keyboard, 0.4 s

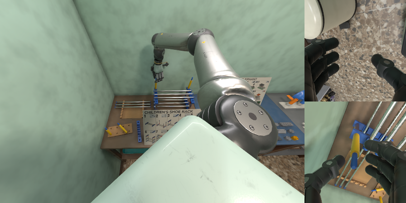R 35 557 686, -5 100 2, 52 4 -85, 31, tips 0 -25 145, 23 23 146, 0 24 147, -23 23 147. L -76 1092 -470, 2 91 -41, 25 39 88, 50, tips 0 34 145, 23 -33 147, 0 -33 147, -23 -33 147. Base. Head -41 52. Camera 1616, 0 79 62, 100 0 0

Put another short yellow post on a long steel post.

R> a37 r18 s36 i1 q9 l1 x1
